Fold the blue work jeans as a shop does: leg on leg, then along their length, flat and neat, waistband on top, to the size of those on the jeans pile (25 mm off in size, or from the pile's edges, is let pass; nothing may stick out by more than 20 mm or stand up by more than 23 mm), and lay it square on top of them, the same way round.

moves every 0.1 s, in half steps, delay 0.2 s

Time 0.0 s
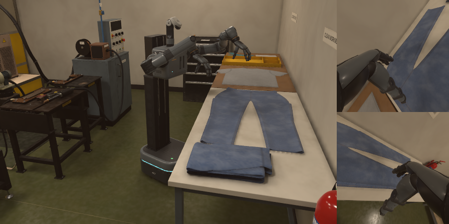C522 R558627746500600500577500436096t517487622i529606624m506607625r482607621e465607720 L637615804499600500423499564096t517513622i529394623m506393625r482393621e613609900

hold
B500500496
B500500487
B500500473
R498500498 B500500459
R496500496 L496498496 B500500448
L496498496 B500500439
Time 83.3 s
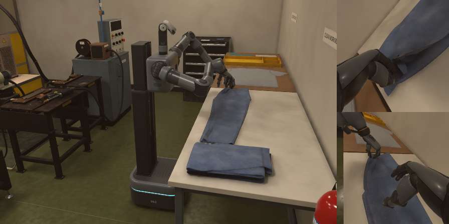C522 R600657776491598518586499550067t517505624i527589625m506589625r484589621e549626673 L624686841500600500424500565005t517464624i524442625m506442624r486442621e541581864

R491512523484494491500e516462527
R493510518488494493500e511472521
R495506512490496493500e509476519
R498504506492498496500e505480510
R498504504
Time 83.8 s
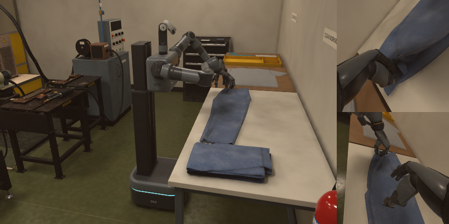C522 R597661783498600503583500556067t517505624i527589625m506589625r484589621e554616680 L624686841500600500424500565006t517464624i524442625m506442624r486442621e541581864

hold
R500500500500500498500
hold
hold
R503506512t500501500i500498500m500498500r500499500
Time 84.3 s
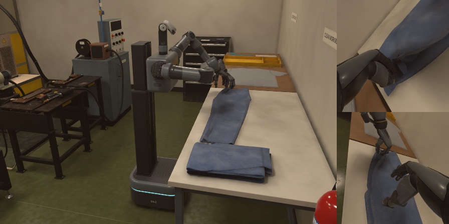C522 R597661783500600500583500556067t517505624i527589625m506589625r484589621e554615681 L625686841500600500424500565006t517464624i524442625m506442624r486442621e541581864

R507514524t500503500i500497500m500499500r501494500
R508518531t501514500i499491501m500496500
R508518531t500503500i500495500m500495500r500497500
R508516527t500503500i500496500m500495500r500495500
R509516525t500502500i500495500m500495500
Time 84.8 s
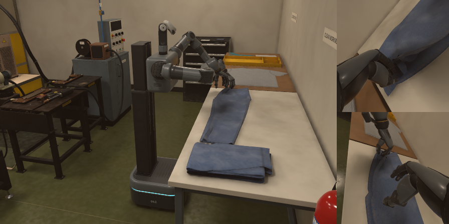C522 R599664788500600500583500556055t517513624i527583625m506586625r484584621e555617687 L625686841500600500424500565006t517464624i524442625m506442624r486442621e541581864

R507518522t500503500m500495500r500495500
R507518522t500505500i500495500m500493500r500495500
R507518520i499494500r500495500
R505516520t500506500i499494500m500495500r500495500
R505516518t500504500i499494500m500495500r500495500
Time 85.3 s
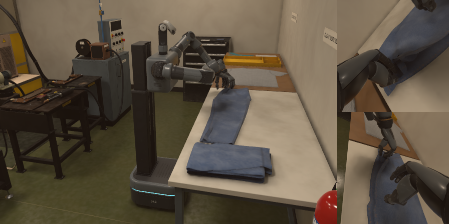C522 R601669795500600500583500556044t517516624i526576625m506577625r485577621e556619694 L624686841500600500424500565006t517464624i524442625m506442624r486442621e541581864

R505518514t500506500i499494500m500495500r500495500
R503518514i499495500m500495500r500495500
R503518512t500505500i500495500m500495500r500495500e499502512
R501518510t500505500m500495500r500495500
R504518508t500505500i500497500m500495500r500495500
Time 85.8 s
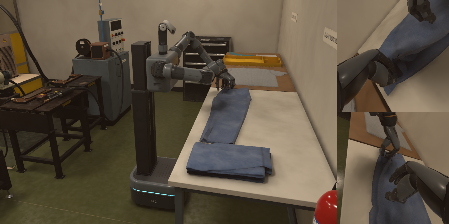C522 R602674799500600500583500556028t517523624i525566625m506569625r485569621e556621699 L624686841500600500424500565006t517464624i524442625m506442624r486442621e541581864

R502518508m500498500
R501518510t500508498i499494498m500498499r500497500
R502518508t500503500i500498500m500498500
R502518506t500503499i500498500m500499500r500498500
R502516506t501509497i500495498m500497499
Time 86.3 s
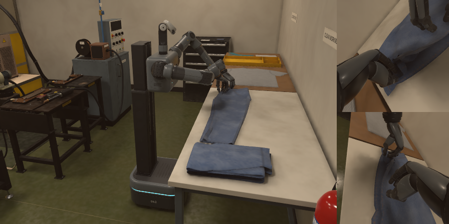C522 R603679802500600500583500556014t517532623i525560624m506564624r486563621e556623702 L624686841500600500424500565006t517464624i524442625m506442624r486442621e541581864

R502516506t500502500i500499500m500496500r500498500
R502518504t500501500i500499500m500499500r500498500
R500518502t499496502i500502501m500500501
Rt500501500i500499500m500499500
Rt501509497i500495498m500496499r500495500
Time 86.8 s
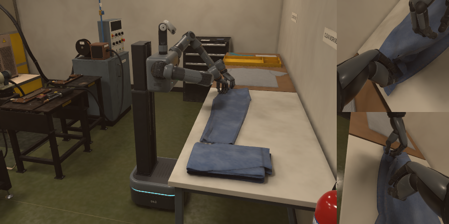C522 R603684803500600500583500556008t517535623i525558624m506561624r486560621e555626704 L624686841500600500424500565006t517464624i524442625m506442624r486442621e541581864

R500500500t501512496i499493498r500494500
Rt500507498i500496499
Rt500501500i500499500
R500504500t499492503i500505501m500502501r500505500
R500508500
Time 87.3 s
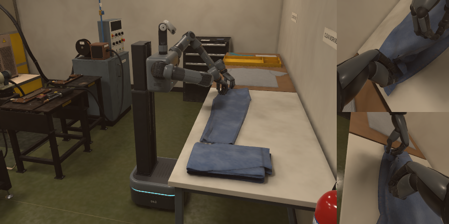C522 R603685804500600500583500556000t517542621i524555623m506557623r487554621e555626704 L624686841500600500424500565006t517464624i524442625m506442624r486442621e541581864

hold
R500502498i500501501
hold
hold
R500502500
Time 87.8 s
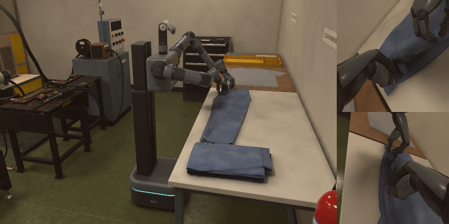C522 R603686803500600500583500556008t517535624i525559625m506559624r486559621e555627704 L624686841500600500424500565006t517464624i524442625m506442624r486442621e541581864

R500504500
R500504500
hold
hold
R500502500 L500502500
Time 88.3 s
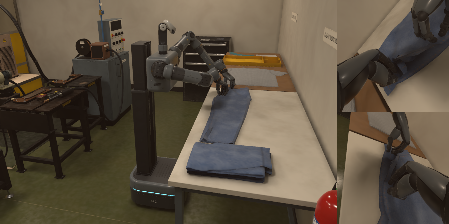C522 R603687803500600500583500556008t517535624i525559625m506559624r486559621e555627704 L624686841500600500424500565006t517464624i524442625m506442624r486442621e541581864

R500504500 L500506500
R500506500 L500508500
R500506500 L500508500
L500504500
Ri500501499 Lm500500501
Rt501499500
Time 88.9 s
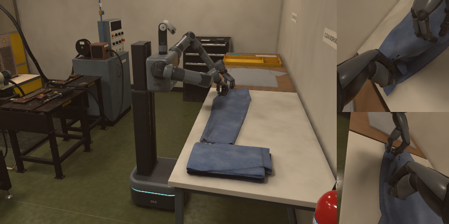C522 R603687804501600500583500556007t516535624i525559625m506559624r486559621e555628704 L625687841500600500424500565005t517465624i524443624m506443624r486442621e542582864

Ri500501500
Lt500499499
Rm500501501 L500504506m500499500
L501504512
L501504516
R500506500 L501504516i500499501m500499501
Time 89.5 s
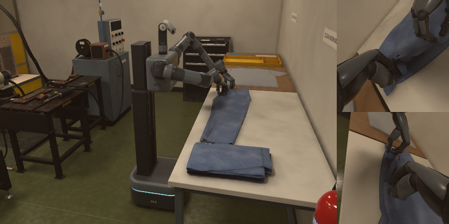C522 R603687803501600500583500556008t517534623i525559624m506559624r486559621e555628704 L625687841500600500424500565004t517464623i524443624m506443624r486442621e541582865

L503504516t500501501
L503504516
L503504518
L501506518
L501506518i500501499
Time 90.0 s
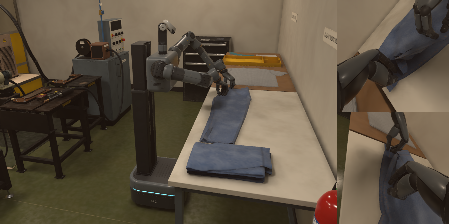C522 R603687803501600500583499556008t517535623i525559624m506559625r486559621e555628704 L625687844500600500424500565006t517464624i525441625m506442625r486442621e542582865

Rt500499501i500500501 L503506518m500501500
L503506520
Rm500501500 L501506520m500501499
Ri500501500 L501506520i500501500
Rt500498500 L501506518
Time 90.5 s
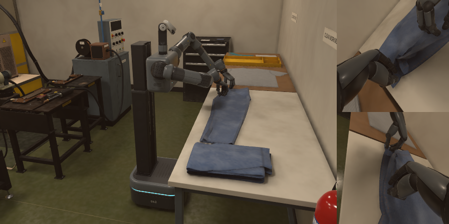C522 R603687803501600500583499556008t517535624i525559625m506559625r486559621e555628704 L626687848500600500424501565006t517464624i524442625m506441625r486442621e542583865

L503506516m500501500
L503504516
L501504512
hold
hold
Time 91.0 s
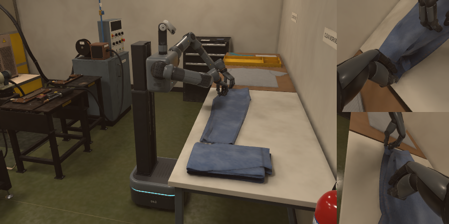C522 R603687804501600500583499556008t517534624i525559625m506559624r486559621e555628704 L626687852500600500424500565005t517464624i524442625m506443624r486442621e542583865

R500488500t500497500i500502500m500503501r500501500 L500492504500500500500t500501499i500500499m500498500r500498500
R502472500500498500500t500495500i500504500m500504501r500503500 L500478504498500498500t500502499i500499499m500497500
R502466500500496500500t500497500 L498470502496500496500t500503500i500497499m500496500r500497500
R502466498500496500500m500502500r500503500 L496470498t500503500i500496500r500497500
R502472498500496500500m500500499 L496474498498500498500t500503500i500496501m500497500r500497500
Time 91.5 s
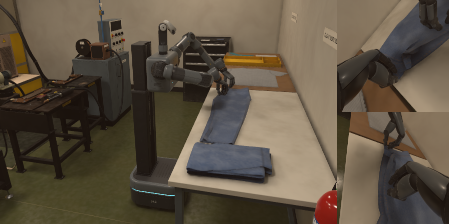C522 R604684804501600500582499557015t517531624i525562625m506562625r486561621e555626703 L626684852501600499424502565008t517466623i525441624m506441624r486440621e539582866

R506478498500496500500 L498478498496500496500t500504500i500497501m500497500r500497500
R512486499504490496500 L496482502494498492500t500504500i500497500m500497500r500497500
R518490501508484492500 L494486500493498490500m500497500r500497500
R528492504511482491500 L492488494489500489500t500504500i500496500m500496500r500496500
R540492506513482489500 L488490491489500489500
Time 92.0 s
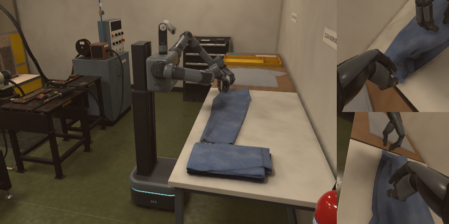C522 R606678803502600502578497563016t517530624i525563625m506563624r486563621e556624701 L626678852507600495424509564018t517471623i525436624m506436624r486435621e533581869

R548496509513482489500e502496504 L486490491491498489500t500504500i500496500m500496500r500496500
R552496509511482491500e501492510 L486490491491498487500
R553496511511482491500 L484492491491498487500t500504500i500496500m500496500r500496500
R549498513511482489500 L483494489491498489500m500498500
R543498511511484489500 L481492487491498489500t500505500i500496500m500496500r500496500
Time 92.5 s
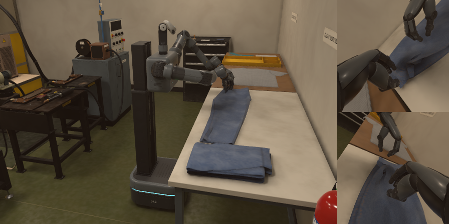C522 R618676806510599513565483574016t517530624i525563625m506563624r486563621e556623703 L623675849518597485425523562028t517476623i526431624m506430624r485430621e529579870

R538500508511484491500 L479492487491498487500t500503500
R532502508510488493500 L477494485491498487500t500504500i500496500m500496500r500496500
R526506507508494494500 L477496485491498489500
R520512509506496496500 L477498483491498489500t500505500i500496500m500496500r500496500
R520516507506496496500e498496526 L475498483491500487500t500503500i500498500m500498500r500498500
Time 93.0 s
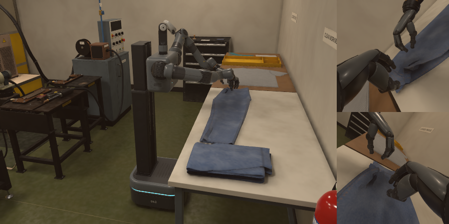C522 R629676809515596524552471580016t517530624i525563625m506563624r486563621e555623709 L618673845529593477427537558039t517481623i526425624m506425624r485424621e525575869

R518520507506496494500e498494526 L473498480491500487500t500505500i500495500m500495500r500496500
R518522505506496494500e496502528 L475498481491498489500
R514526505506496496500e492516528 L485500487494498494500
R510526507504496496500 L494500496
R506518504502498498500
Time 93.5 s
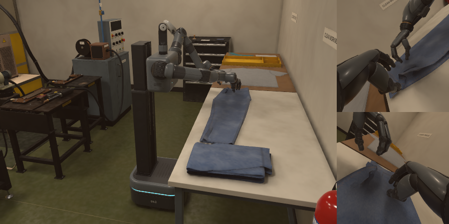C522 R634681812518593531547464580016t517530624i525563625m506563624r486563621e554625716 L612672840539587470431550553051t516487623i527419625m506419624r484420621e523574868

hold
hold
hold
hold
R500506500
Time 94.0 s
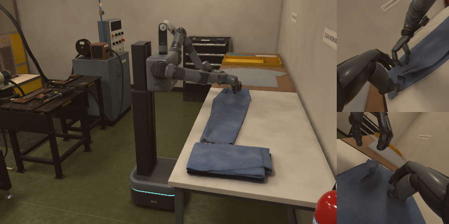C522 R635684812518593533546462580016t517530624i525563625m506563624r486563621e553627718 L611672840540587470431550553052t516487623i527419624m506419624r484419621e523574868

R500510500
hold
hold
hold
R500504500
R500506500
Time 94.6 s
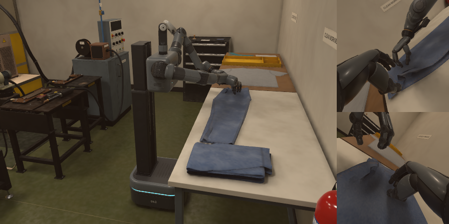C522 R635685812518593533546463580016t517531624i525563625m506563624r486563621e553628719 L611672840540587470431550553052t516487623i527419624m506419624r484419621e523574868

hold
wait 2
R500504500
R500506500
Rt500499500
hold
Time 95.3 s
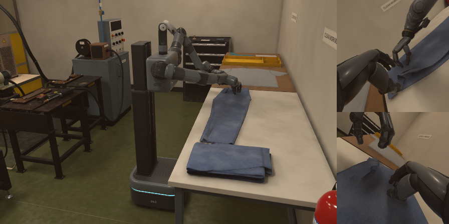C522 R635686812519593533546462581015t517532623i525563625m506563624r486563621e552628719 L611672840540587470431550553052t516487623i527419624m506419624r484419621e523574868

Rt499498500
hold
Rt499497501 L500502500498502500500t500499500i500502500m500502500r500501500
L500510500494506496500
L500520500492510492500t500497500i500503500m500502500r500502500
L500522498490512491500t500496500i500501500
L500522496490512491500t501491500i500504500m500502500r500503500
